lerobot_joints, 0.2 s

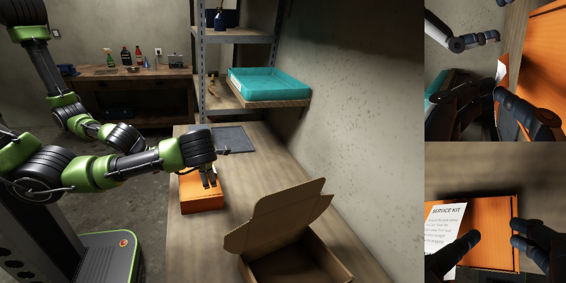R joints 3 25 81 53 -96 90, 651 -127 149, 19 22 -96, 9 -98 -20, 34, tips 0 -26 145, 12 26 147, -12 25 146. L joints -42 4 97 -27 -73 46, 589 -38 153, 98 5 -21, -21 -1 -98, 0, tips 0 6 145, 12 -8 146, -12 -6 147. Torso joints 736. Base. Camera 594 -601 599, 12 83 -55, 99 -13 1
{"right_j1.pos": 2.5, "right_j2.pos": 24.9, "right_j3.pos": 80.7, "right_j4.pos": 53.2, "right_j5.pos": -96.1, "right_j6.pos": 89.8, "right_grip.pos": 27, "right_thumb_x.pos": 0.0, "right_thumb_y.pos": -26.2, "right_thumb_z.pos": 145.1, "right_index_x.pos": 11.5, "right_index_y.pos": 25.6, "right_index_z.pos": 146.6, "right_middle_x.pos": -11.5, "right_middle_y.pos": 25.1, "right_middle_z.pos": 146.3, "left_j1.pos": -41.5, "left_j2.pos": 3.6, "left_j3.pos": 96.6, "left_j4.pos": -26.7, "left_j5.pos": -73.0, "left_j6.pos": 45.9, "left_grip.pos": 0, "left_thumb_x.pos": 0.0, "left_thumb_y.pos": 6.2, "left_thumb_z.pos": 145.5, "left_index_x.pos": 11.5, "left_index_y.pos": -7.7, "left_index_z.pos": 146.3, "left_middle_x.pos": -11.5, "left_middle_y.pos": -5.8, "left_middle_z.pos": 147.2, "t1.pos": 736.1, "forward.pos": 0.0, "left.pos": 0.0, "turn_left.pos": 0.0}

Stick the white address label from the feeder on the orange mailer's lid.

{"right_j1.pos": 2.5, "right_j2.pos": 24.9, "right_j3.pos": 80.7, "right_j4.pos": 53.2, "right_j5.pos": -96.1, "right_j6.pos": 89.8, "right_grip.pos": 27, "right_thumb_x.pos": 0.0, "right_thumb_y.pos": -26.4, "right_thumb_z.pos": 145.2, "right_index_x.pos": 11.5, "right_index_y.pos": 25.5, "right_index_z.pos": 146.7, "right_middle_x.pos": -11.5, "right_middle_y.pos": 25.0, "right_middle_z.pos": 146.4, "left_j1.pos": -41.6, "left_j2.pos": 3.6, "left_j3.pos": 96.4, "left_j4.pos": -26.7, "left_j5.pos": -72.8, "left_j6.pos": 46.0, "left_grip.pos": 0, "left_thumb_x.pos": 0.0, "left_thumb_y.pos": 1.1, "left_thumb_z.pos": 143.5, "left_index_x.pos": 11.5, "left_index_y.pos": -2.7, "left_index_z.pos": 144.3, "left_middle_x.pos": -11.5, "left_middle_y.pos": -0.8, "left_middle_z.pos": 145.2, "t1.pos": 736.1, "forward.pos": -0.2, "left.pos": -0.1, "turn_left.pos": 0.0}
